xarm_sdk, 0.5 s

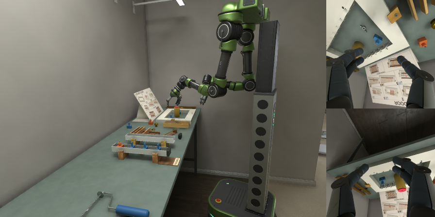R 418 -190 142, 25 1 -97, -6 100 0, 54, tips 0 -36 145, 12 35 147, -12 34 147. L 595 80 162, 38 -19 -91, 46 89 0, 76, tips 0 47 145, 12 -46 147, -12 -46 146. Base. Camera -271 1482 507, 55 -80 -23, -83 -56 -4
right.set_servo_cartesian([417.9, -189.8, 141.8, -179.8, 14.4, -176.3])
right.set_gripper_position(361)
right.move_thumb(0.0, -36.1, 145.3)
right.move_index(11.5, 34.8, 146.8)
right.move_middle(-11.5, 34.3, 146.9)
left.set_servo_cartesian([594.5, 79.6, 161.7, 179.9, 25.0, 152.9])
left.set_gripper_position(512)
left.move_thumb(0.0, 46.7, 145.5)
left.move_index(11.5, -46.4, 146.6)
left.move_middle(-11.5, -46.2, 146.5)
base.move(0.0, 0.0, 0.0)

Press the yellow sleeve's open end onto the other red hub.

right.set_servo_cartesian([385.9, -205.8, 139.7, -180.2, 16.1, -180.2])
right.set_gripper_position(364)
right.move_thumb(0.0, -35.8, 145.4)
right.move_index(11.5, 34.7, 146.7)
right.move_middle(-11.5, 34.7, 147.0)
left.set_servo_cartesian([608.1, -45.3, 164.6, 179.7, 24.9, 152.3])
left.set_gripper_position(506)
left.move_index(11.5, -46.0, 146.6)
left.move_middle(-11.5, -45.8, 146.4)
base.move(0.0, -0.1, 0.0)
